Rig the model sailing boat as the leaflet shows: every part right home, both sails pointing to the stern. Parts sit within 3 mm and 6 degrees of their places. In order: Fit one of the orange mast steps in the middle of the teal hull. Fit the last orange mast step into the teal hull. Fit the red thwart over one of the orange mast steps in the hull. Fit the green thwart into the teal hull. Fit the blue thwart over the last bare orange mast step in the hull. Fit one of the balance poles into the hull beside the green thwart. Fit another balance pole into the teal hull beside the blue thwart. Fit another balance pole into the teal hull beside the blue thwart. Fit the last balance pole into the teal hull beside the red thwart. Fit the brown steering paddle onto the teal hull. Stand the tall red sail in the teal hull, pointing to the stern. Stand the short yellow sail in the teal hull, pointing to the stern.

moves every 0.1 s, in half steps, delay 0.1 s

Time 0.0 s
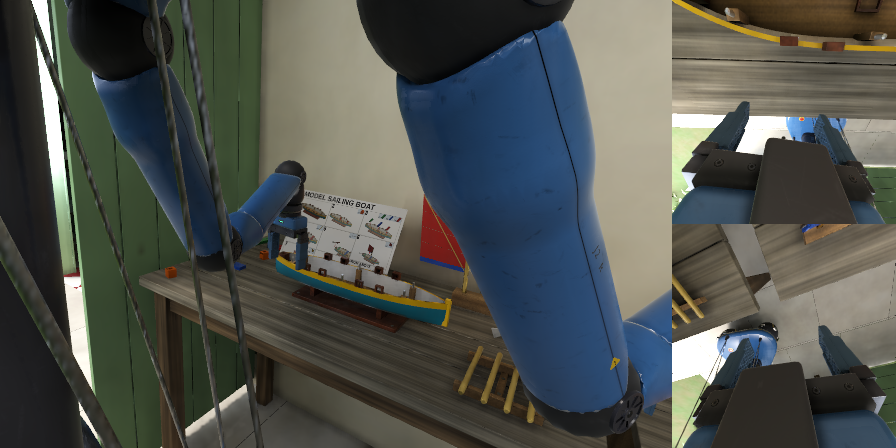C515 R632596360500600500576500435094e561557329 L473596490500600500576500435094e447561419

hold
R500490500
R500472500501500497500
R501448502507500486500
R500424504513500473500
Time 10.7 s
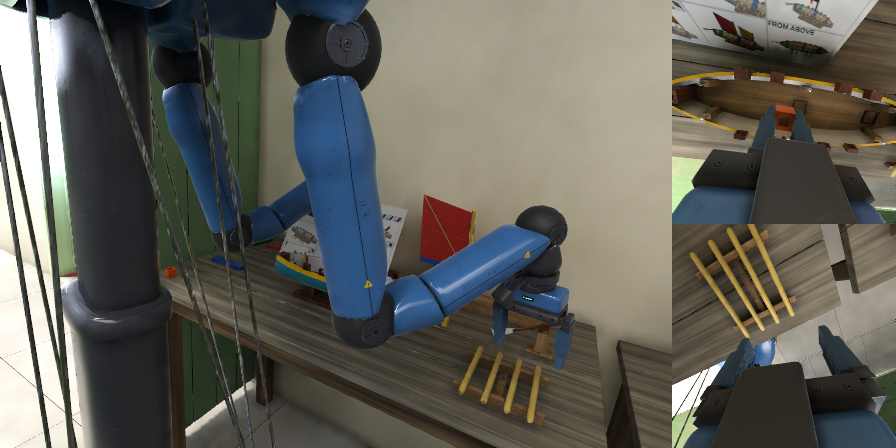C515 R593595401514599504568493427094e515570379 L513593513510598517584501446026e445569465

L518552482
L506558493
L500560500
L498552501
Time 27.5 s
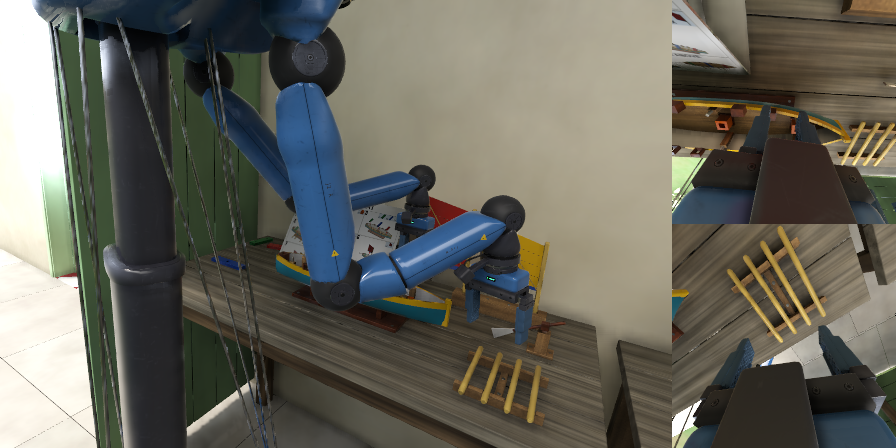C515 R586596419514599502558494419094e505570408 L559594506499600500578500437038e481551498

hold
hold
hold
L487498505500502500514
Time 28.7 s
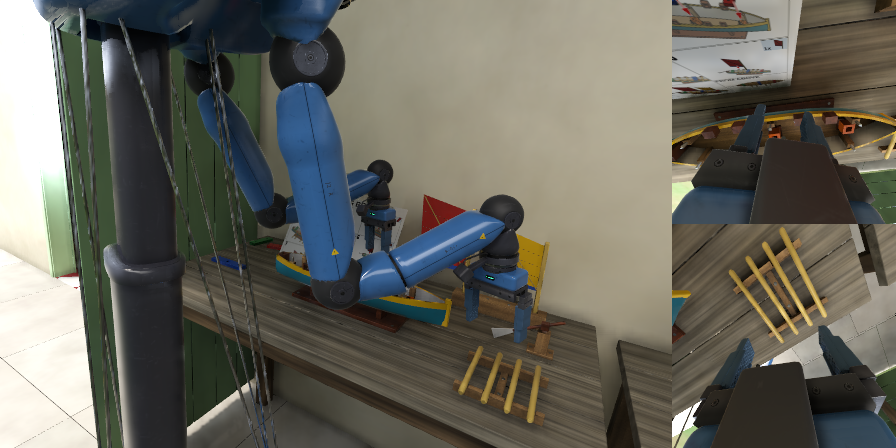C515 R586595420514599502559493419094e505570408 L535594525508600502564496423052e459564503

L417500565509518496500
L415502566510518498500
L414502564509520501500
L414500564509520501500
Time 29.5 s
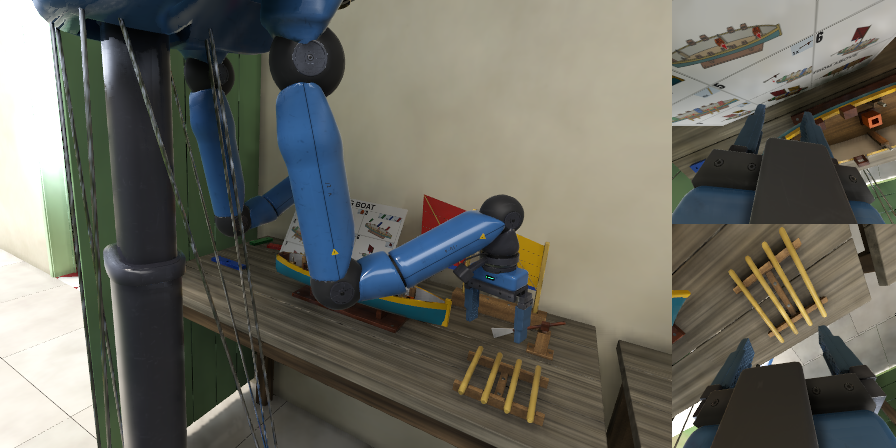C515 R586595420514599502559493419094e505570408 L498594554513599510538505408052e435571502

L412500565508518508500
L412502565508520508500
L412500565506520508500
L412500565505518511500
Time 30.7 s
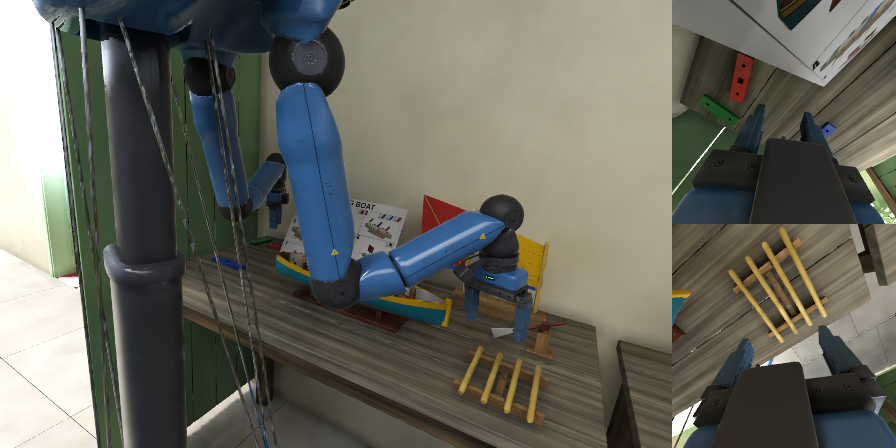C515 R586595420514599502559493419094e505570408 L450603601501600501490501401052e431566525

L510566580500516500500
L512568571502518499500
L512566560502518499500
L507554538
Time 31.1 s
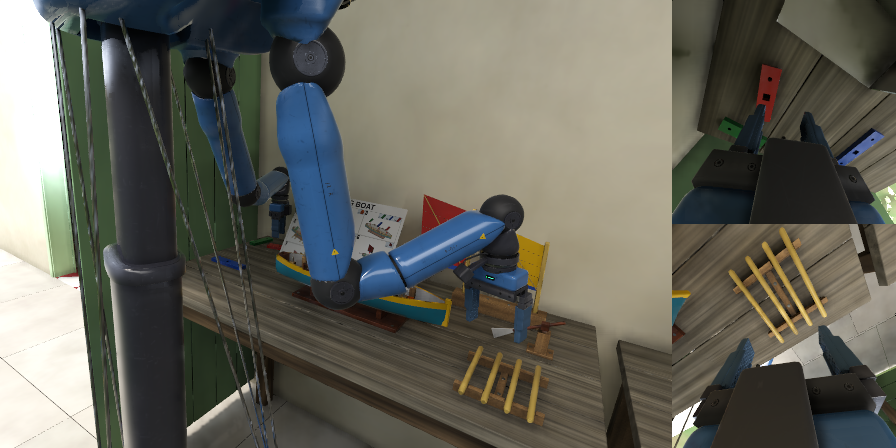C515 R586595420514599502559493419094e505570408 L451618618500600499476499403052e434558541

L503538518504504500500
L502520506
L503504501502500499500
hold
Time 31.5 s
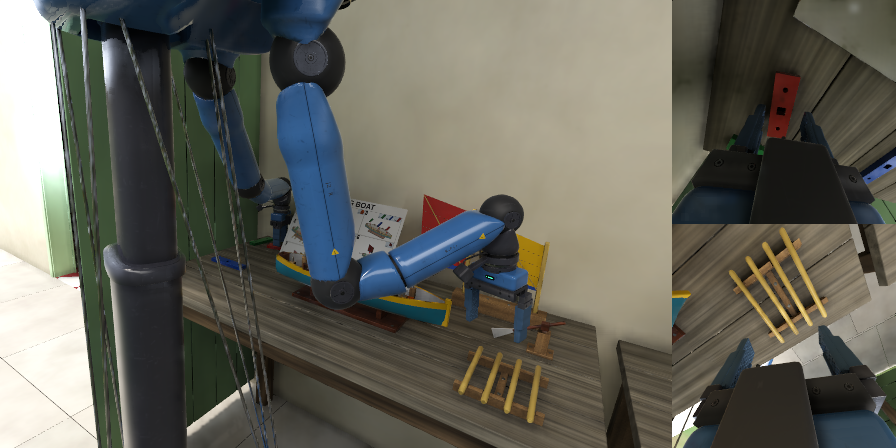C515 R586595420514599502559493419094e505570408 L452627623500600500471500404052e435553546

hold
hold
hold
L501500502
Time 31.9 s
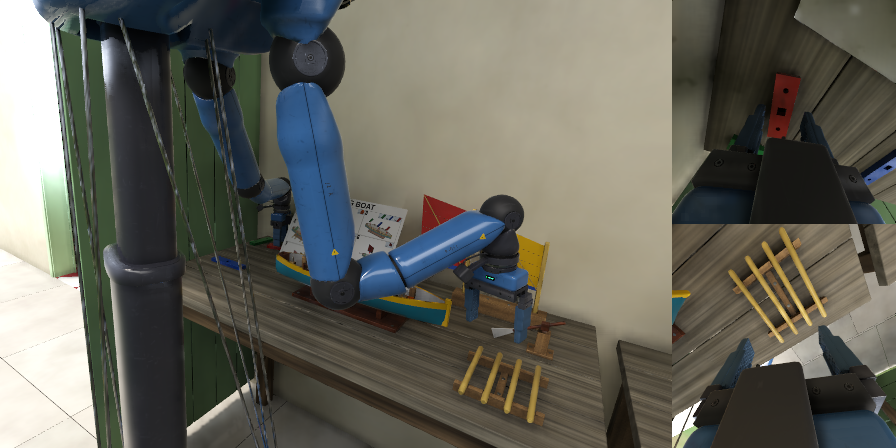C515 R586595420514599502559493419094e505570408 L452627623500600500471500404052e435553546

hold
hold
hold
L499510503
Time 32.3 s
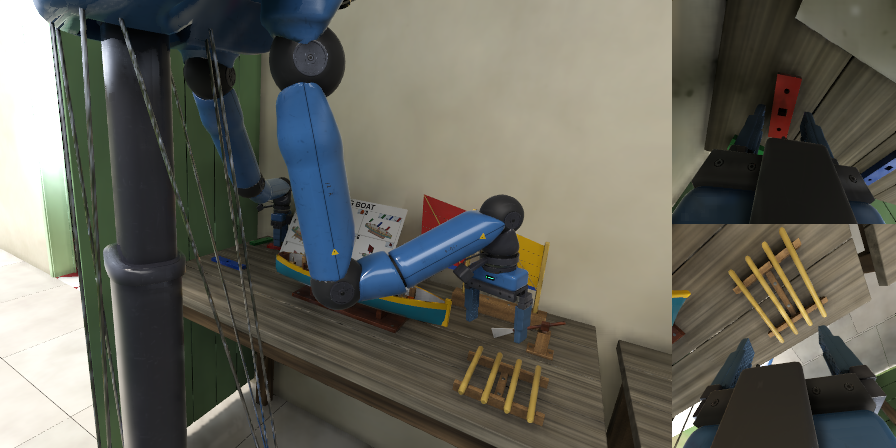C515 R586595420514599502559493419094e505570408 L452627623500600500471500404052e435553547

L499520503498500501500
L499522503
L501520502
L501512502
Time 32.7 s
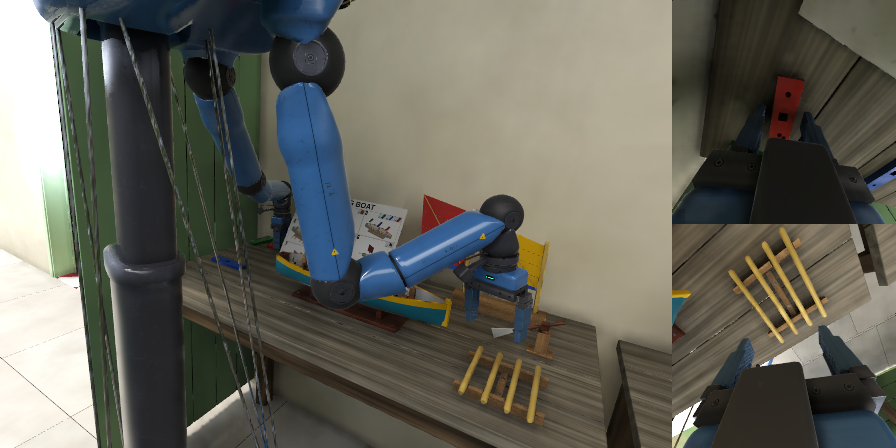C515 R586595420514599502559493419094e505570408 L452631624500600499471499404052e436551549

hold
hold
L499498498500500500460
L499500498500500500460
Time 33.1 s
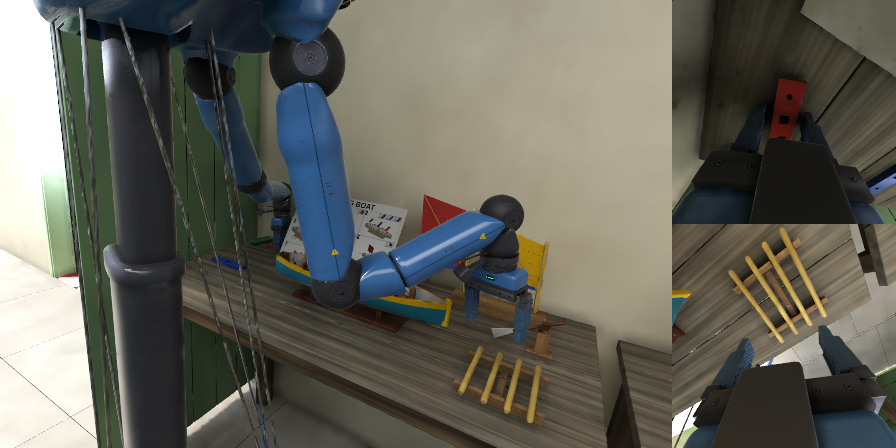C515 R586595420514599502559493419094e505570408 L452632624500600499471499404052e436551550

L500500500500500500460
L500500500
L500500500500500500461
hold
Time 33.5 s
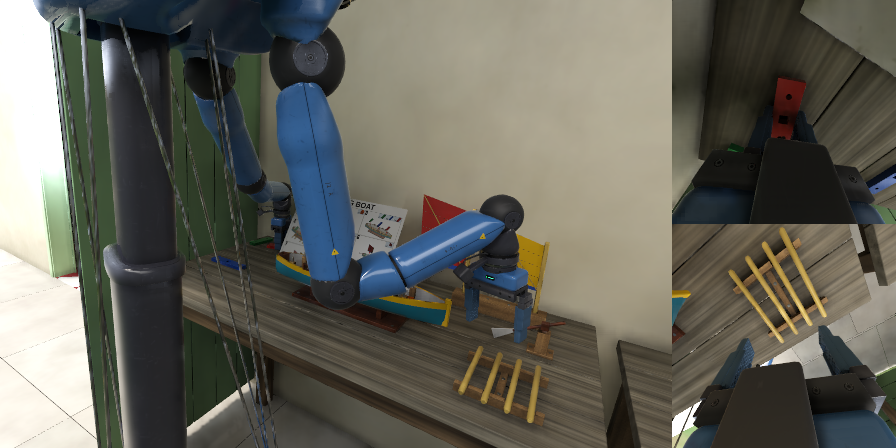C515 R586595420514599502559493419094e505570408 L452632624500600499471499404031e436551550

hold
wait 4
L500484500
L499464498500496500500
L496444495500490500500
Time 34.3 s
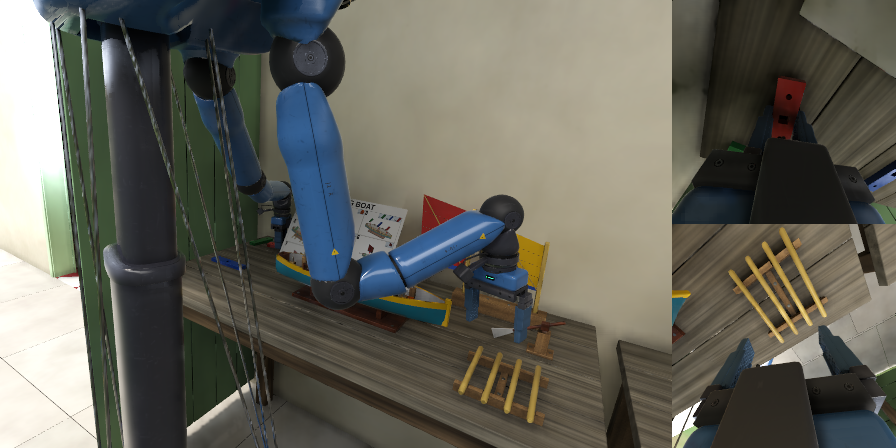C515 R586595420514599502559493419094e505570408 L452630624500600499471500404031e436551549

L492430490500486500500
L484424476500484500500
L474424463500484500500
L462428446498482501500
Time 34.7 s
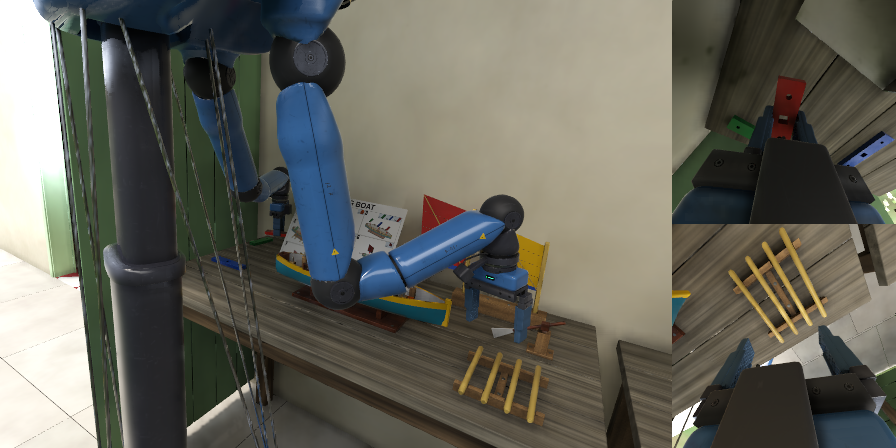C515 R586595420514599502559493419094e505570408 L450615620500600500482500402031e434556543

L458430435500482500500
L462436425506480500500
L474444418512478497500
L502456412516476496500
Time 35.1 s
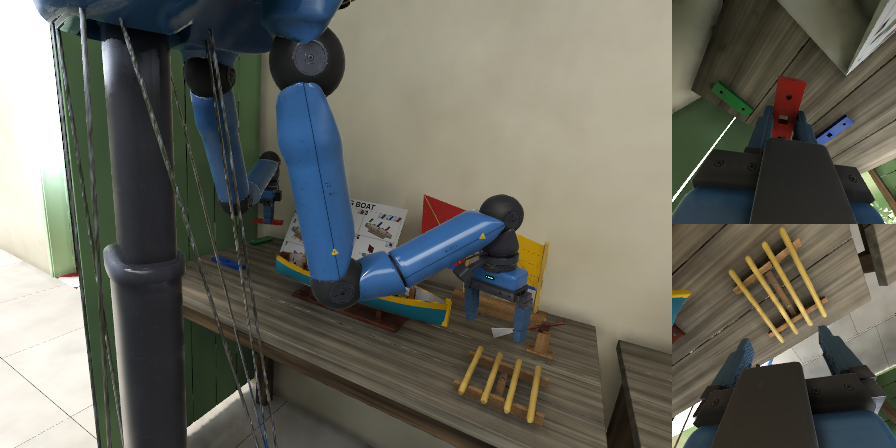C515 R586595420514599502559493419094e505570408 L442600606501600505496505400031e429564530

L530466412517476493500
L556480416512478493500
L571490421507480491500
L579498424502482490500
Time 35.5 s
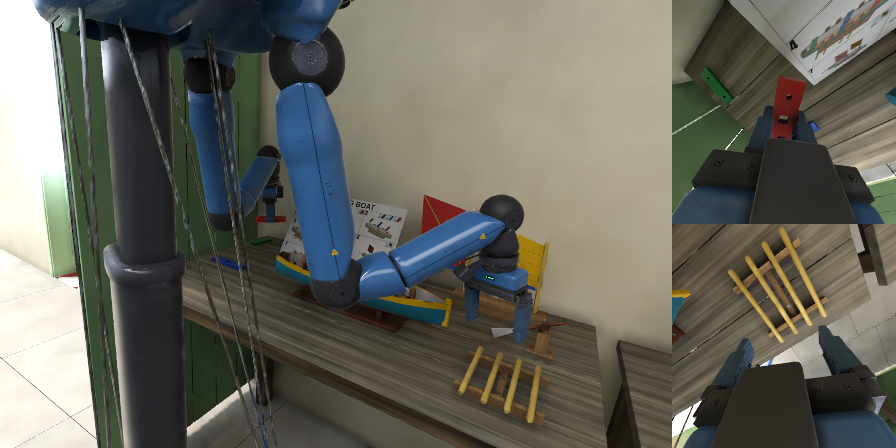C515 R586595420514599502558493419094e505570408 L449593587504599516514515402031e428570510

L582500427498482490500
L582502427495482489500
L582502427495482489500
L584500426495482489500
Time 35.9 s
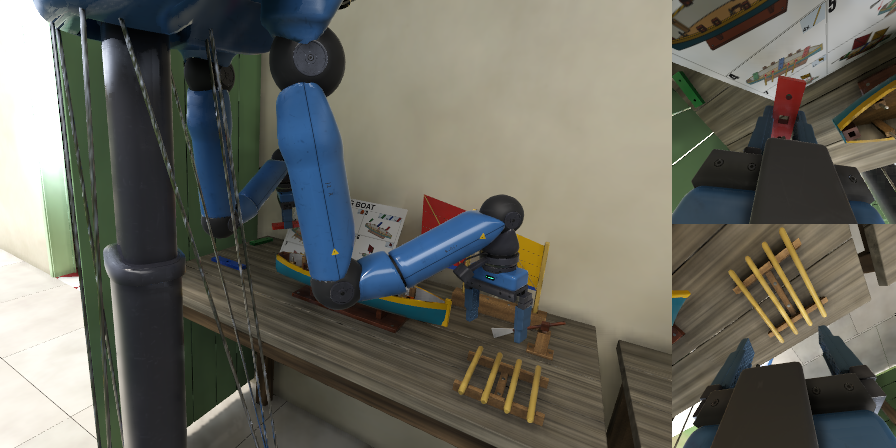C515 R586595420514599502559493419094e505570408 L466593570508598516529513405031e427572499

L584500426494482490500
L583500424492484490500
L583500424492484490500
L584502426492482492500
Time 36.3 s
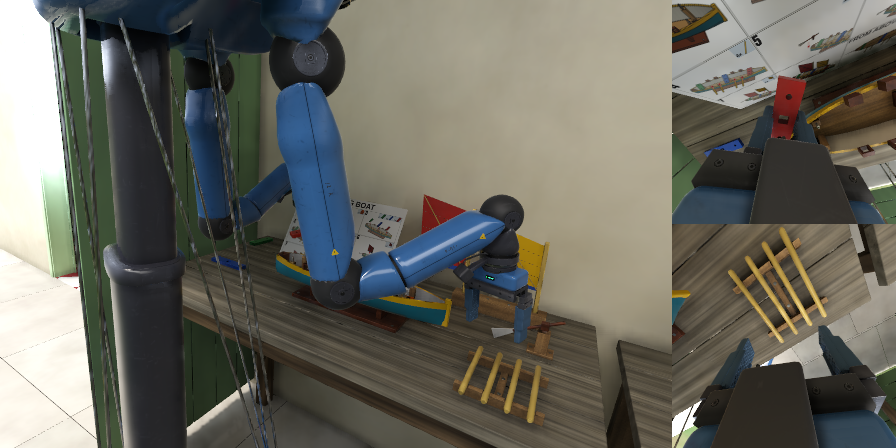C515 R586595420514599502559493419094e505570408 L484593553513598513542507409031e426572496

L584502426491482493500
L583500424491482493500
L583500424489482494500
L583500424490482496500
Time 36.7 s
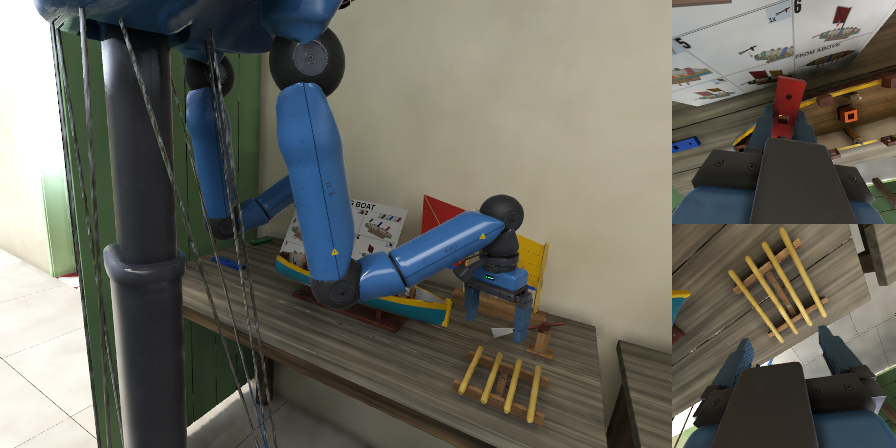C515 R586595420514599502559493419094e505570408 L502593537515598510554500416031e430572496

L583500424490482498500
L583500424490482498500
L583500424491482499500
L582500422490482502500
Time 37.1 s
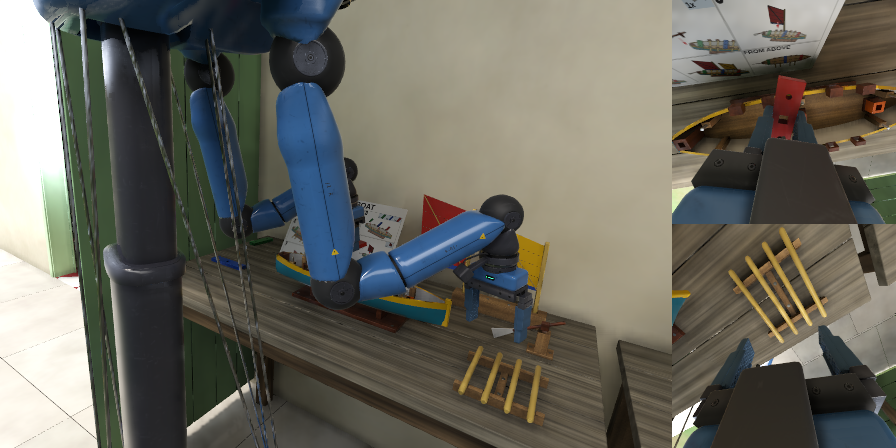C515 R586595420514599502559493419094e505570408 L519593520515599505565494424031e439571497

L582500422491482504500
L581500425492482506500
L581500423493482509500
L579502424495482513500
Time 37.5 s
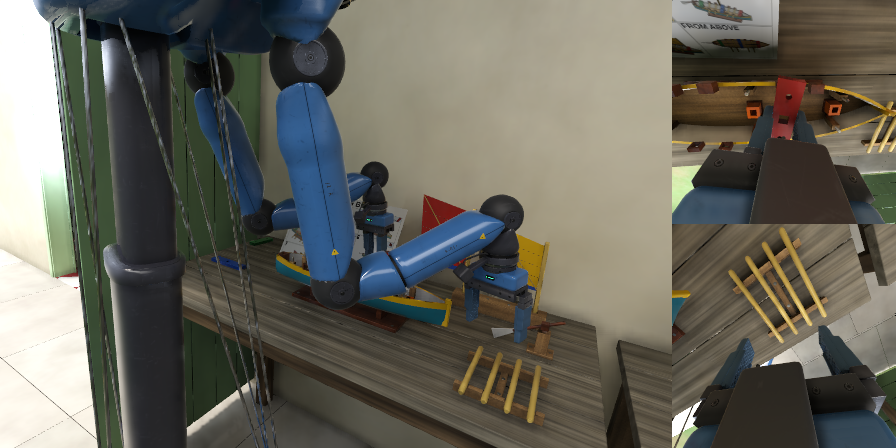C515 R586595420514599502559493419094e505570408 L536594503510599501575493435031e455567496

L577504425498484516500
L571512431498484512500
L560522442498484505500
L539530464498488501500
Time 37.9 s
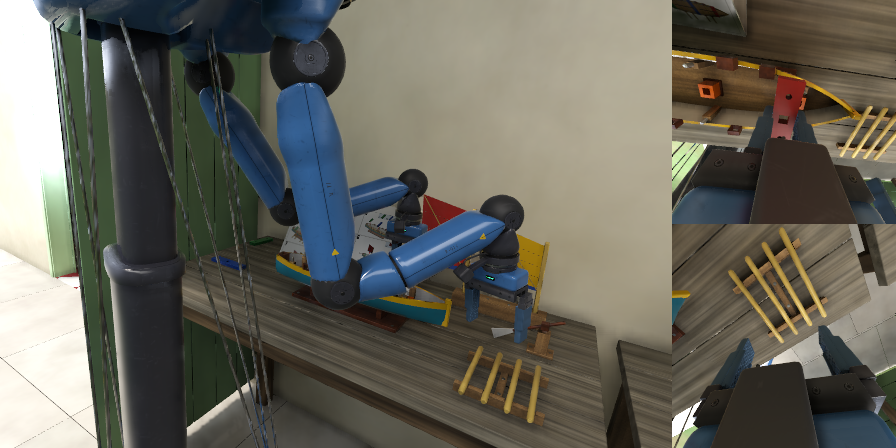C515 R586596420514599502559493419094e505570408 L552596487500600500583500445031e473557491

L519530483
L506520493
hold
hold
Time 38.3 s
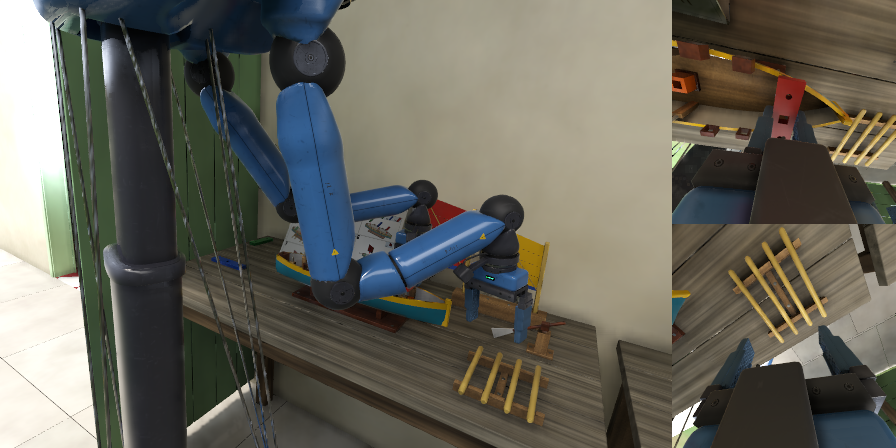C515 R586595420514599502559493419094e505570408 L556601484500600500585500448031e477555489

hold
L499504498
L499510498502502499500
L499514498
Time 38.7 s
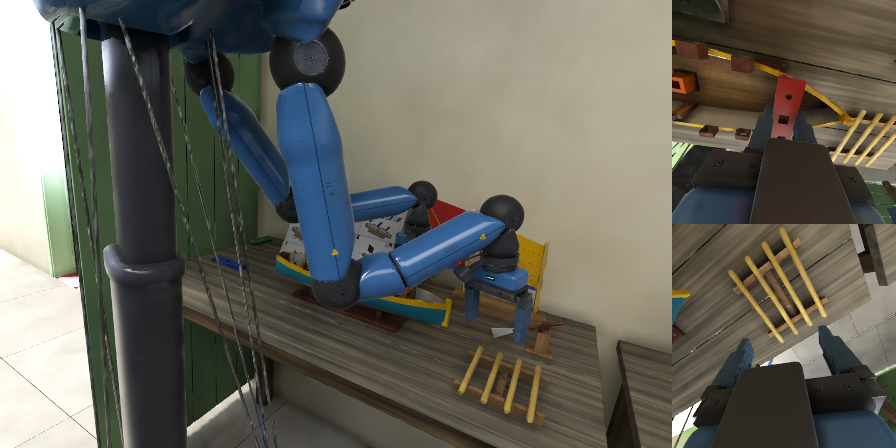C515 R586596420514599502559493419094e505570408 L556602484500600500585500448031e477555489

L499512498
L500512500
L500512500
L500512500
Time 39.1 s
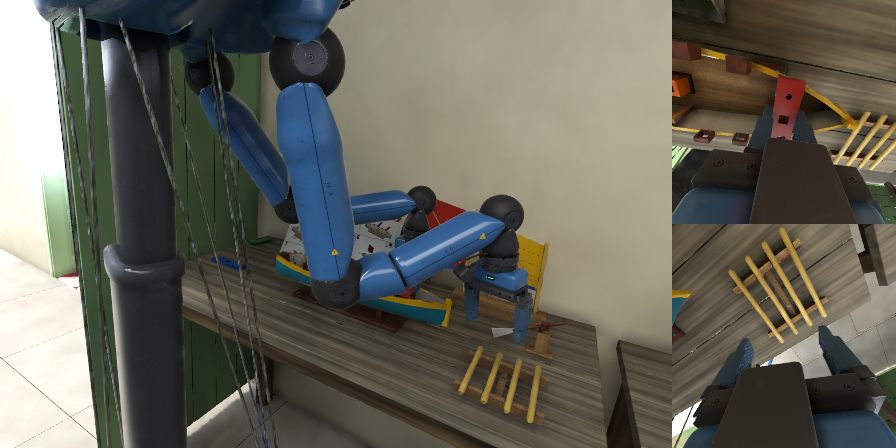C515 R586595420514599502559493419094e505570408 L556605483500600501585500447031e476555489

L500512500
hold
hold
hold
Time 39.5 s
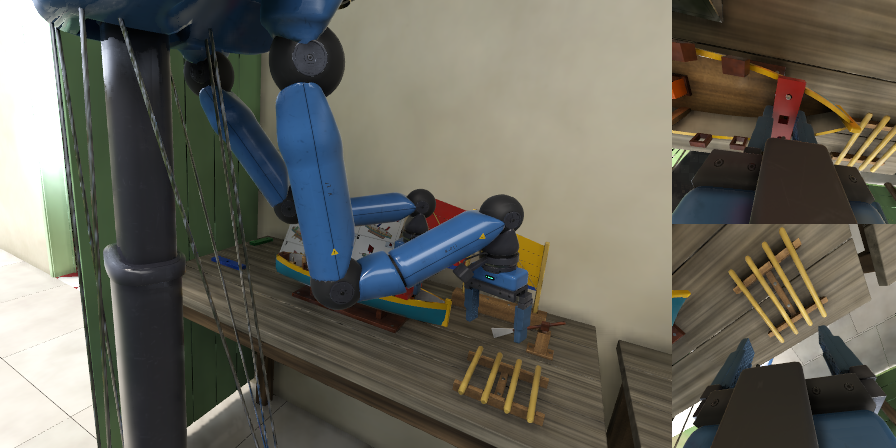C515 R586595420514599502559493419094e505570408 L556606483500600500585500447031e476555489

L498504501500500500515
L498504501500500500512
hold
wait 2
L500498500
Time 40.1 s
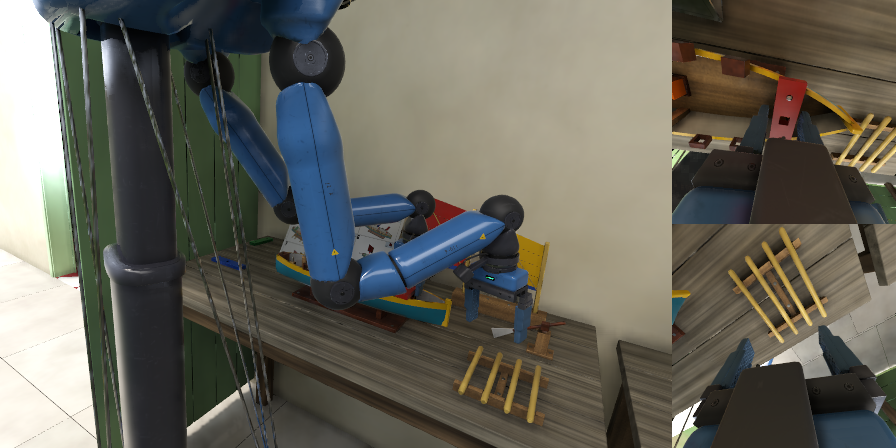C515 R586596420514599502559493419094e505570408 L555607483500600500585500447043e476556489

L500494500
L500482500
L498466501500500500509
L489450511502500499500
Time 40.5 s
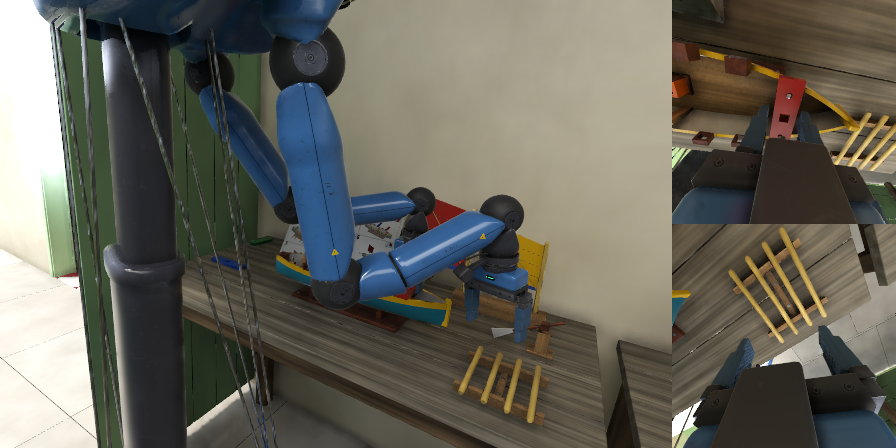C515 R586595420514599502559493419094e505570408 L555604483500600500585500447043e476555489

L473440524503502497500
L449454545502502495500
L431474563502502490500
L422490574504502488500
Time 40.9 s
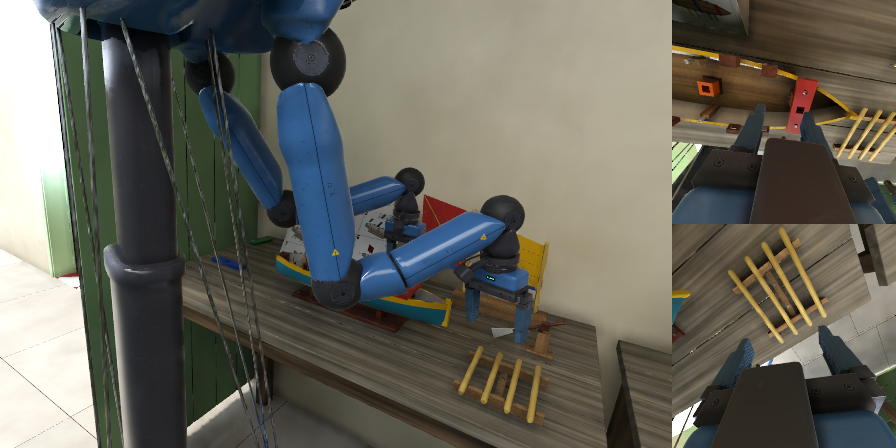C515 R586596420514599502559494419094e505570408 L548594491504600502584497446052e471559491

L420498574504502488500
L420502572504502490500
L420502572508502492500
L420500574507500495500
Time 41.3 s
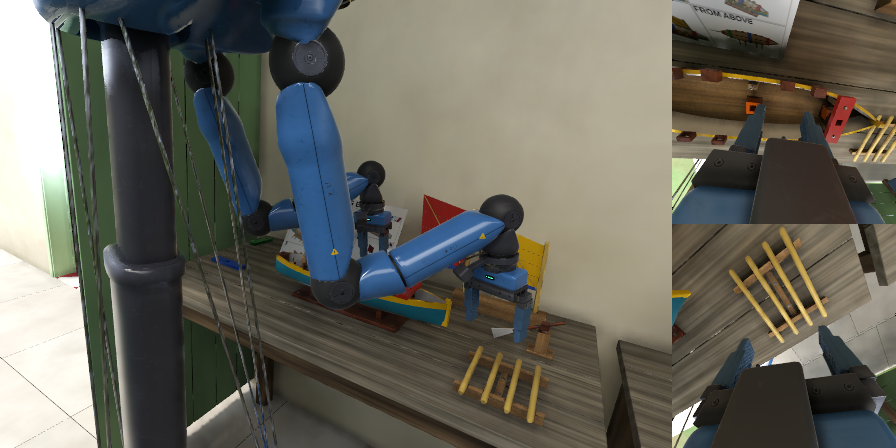C515 R586595420514599502559493419094e505570408 L531593507514599504583491445052e453567495

L420500574506500498500
L419502575506502500500
L418502573507502501500
L418502573507500501500
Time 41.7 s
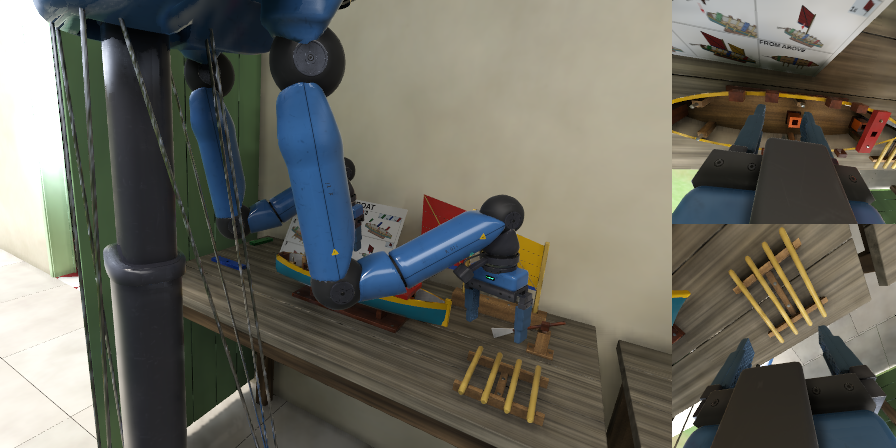C515 R586595420514599502559493419094e505570408 L513593524516598508582491444052e438571497

L418502573507500501500
L418500573506502504500
L418500573506502504500
L417502576506500504500
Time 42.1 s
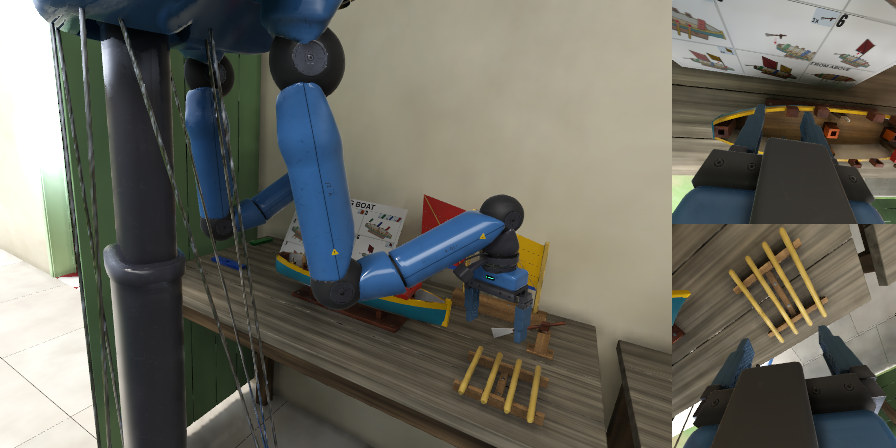C515 R586595420514599502559493419094e505570408 L496593540515598512582494443052e428572495

L417502576504500505500
L416502574504500505500
L418502573504500505500
L421506576502500506500
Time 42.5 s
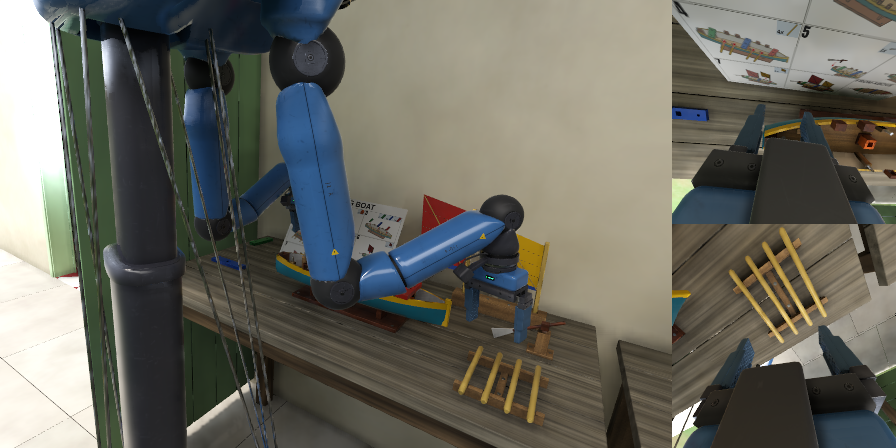C515 R586595420514599502559493419094e505570408 L478593557513598515582498442052e424572494

L424510577499502507500
L425514581497502508500
L431520583494502507500
L436526585
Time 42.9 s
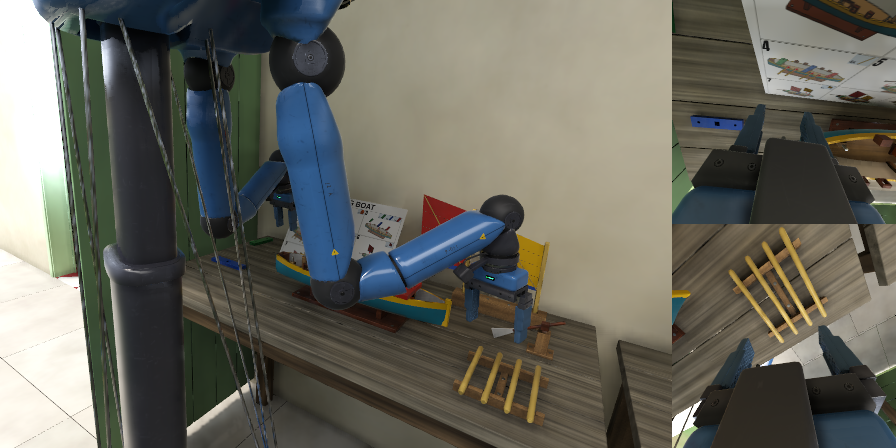C515 R586595420514599502559493419094e505570408 L462595574509599513581500441052e427572499

L441530587496500502500
L444534588498502501500
L448538589503502501500
L451538590
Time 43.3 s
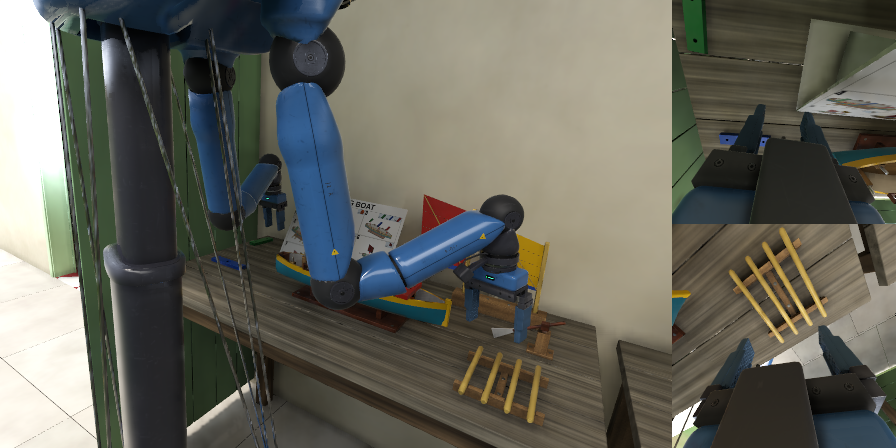C515 R586595420514599502559493419094e505570408 L450602593509599510580499440052e428570512

L452538592504500498500
L450538592504502498500
L449540591
L451540590504502500500
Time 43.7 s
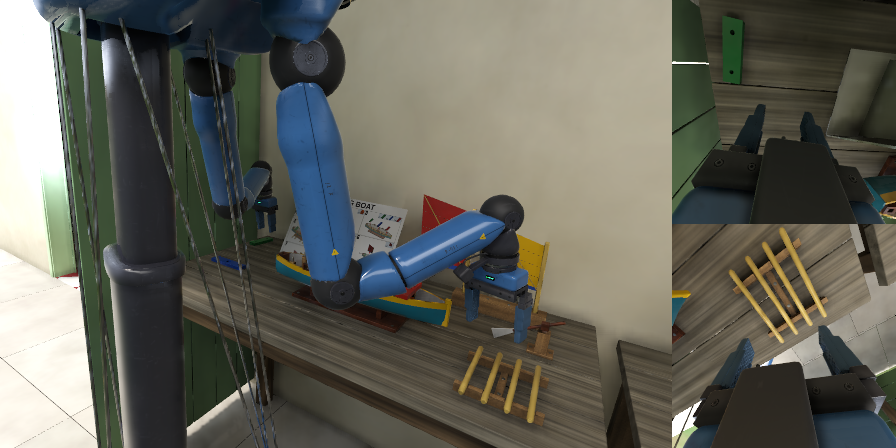C515 R586595420514599502559493419094e505570408 L439611613510599511579499439052e427566526

L453540589
L456544581504500498500
L461548568
L475544543502502499500
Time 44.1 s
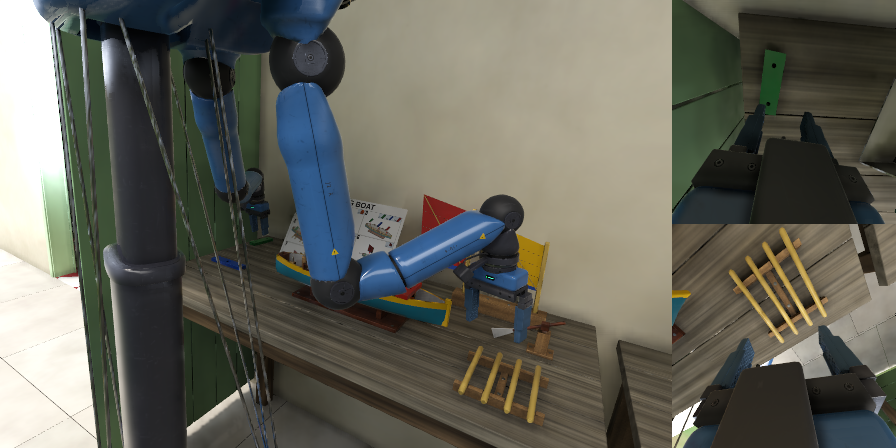C515 R586595420514599502559493419094e505570408 L430620631511599513579499439052e424557542

L489534520
L496520506
hold
hold
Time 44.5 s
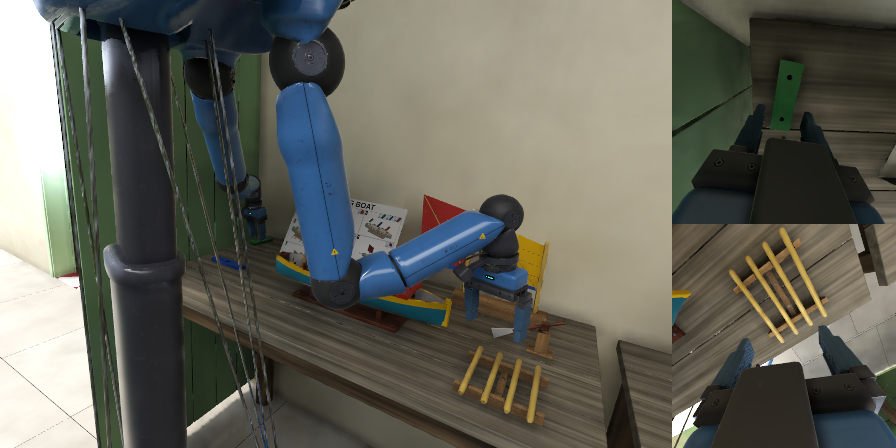C515 R586595420514599502559493419094e505570408 L427627636511599513578499438052e422552550

hold
L501510502
L501520502
L503522501
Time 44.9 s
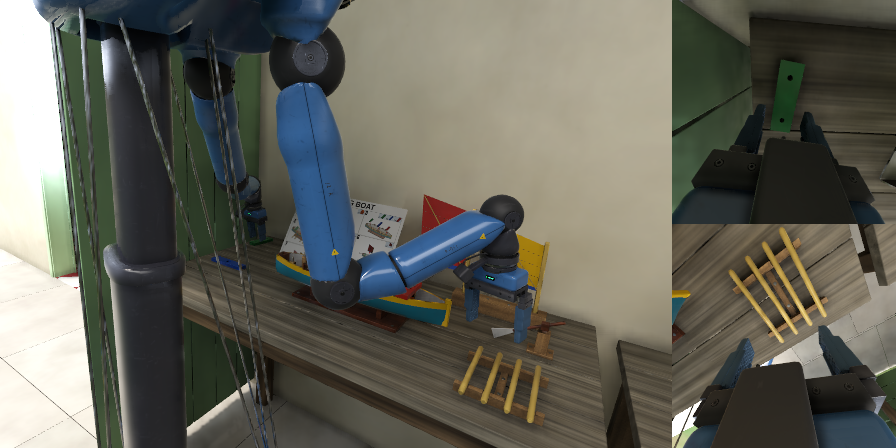C515 R586595420514599502559493419094e505570408 L427628636511598513578499438052e422551550

L502520499
L500512500
L500504500
hold
